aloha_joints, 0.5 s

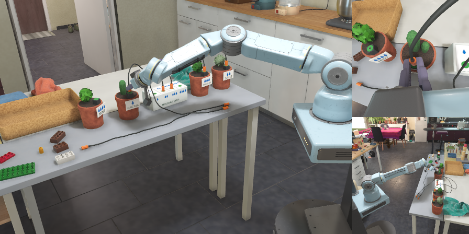R joints 27 77 63 63 74 -71 -70, 854 -117 912, 68 -48 -55, -58 -81 0, 12. Torso joints 507. Base. Camera 537 1239 1484, 8 -88 -46, -100 -7 -4
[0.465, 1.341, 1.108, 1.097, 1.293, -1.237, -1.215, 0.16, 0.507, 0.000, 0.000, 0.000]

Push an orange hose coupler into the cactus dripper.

[0.456, 1.371, 1.085, 1.086, 1.269, -1.216, -1.197, 0.00, 0.506, 0.000, 0.000, 0.000]
